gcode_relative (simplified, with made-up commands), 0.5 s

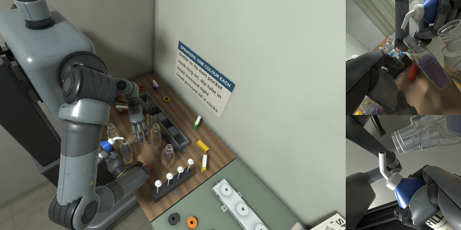R 43 -122 205, -40 46 79, 26 89 -38, 14, tips 17 28 121, 25 65 122, 6 53 122, -14 59 118. L 233 -120 110, -12 -32 -94, 34 88 -34, 96, tips 17 13 122, 29 -106 123, 6 -107 125, -18 -107 121. Base. Camera -44 -591 907, 48 43 -77, 74 -66 9

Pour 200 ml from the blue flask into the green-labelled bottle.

T1 G91 G1 X18.9 Y-1.3 Z99.0 A-1.6 B-7.5 C-4.9 S0.0
T1 M100 (thumb) 1.3 0.1 -0.1
